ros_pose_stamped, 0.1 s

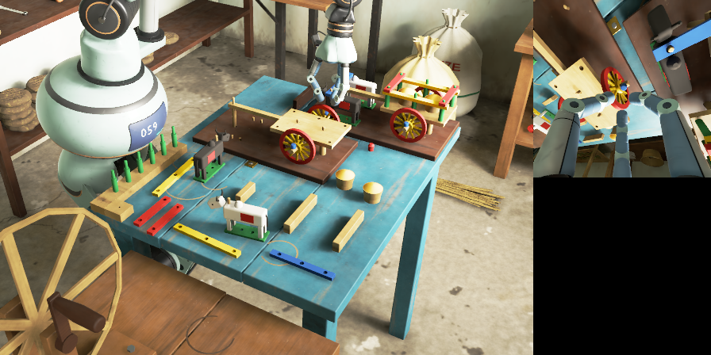R 465 173 120, 0 -21 -98, 88 47 -10, 24, tips 0 -21 147, 17 10 147, -17 10 146. Base. Camera 1020 -1065 849, -41 70 -58, 86 51 -1
pose: {position: {x: 0.4651, y: 0.1731, z: 0.1204}, orientation: {x: 0.507, y: 0.855, z: -0.092, w: 0.056}}
gripper: {position: 0.0243}
thumb: {thumb_x: 0.0000, thumb_y: -0.0211, thumb_z: 0.1470}
index: {index_x: 0.0169, index_y: 0.0099, index_z: 0.1467}
middle: {middle_x: -0.0172, middle_y: 0.0097, middle_z: 0.1465}
base: {forward: 0.0000, left: 0.0000, turn_left: 0.000}

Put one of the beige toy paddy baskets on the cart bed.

pose: {position: {x: 0.4920, y: 0.1485, z: 0.1263}, orientation: {x: 0.534, y: 0.840, z: -0.076, w: 0.051}}
gripper: {position: 0.0536}
thumb: {thumb_x: 0.0000, thumb_y: -0.0349, thumb_z: 0.1468}
index: {index_x: 0.0305, index_y: 0.0174, index_z: 0.1467}
middle: {middle_x: -0.0300, middle_y: 0.0173, middle_z: 0.1465}
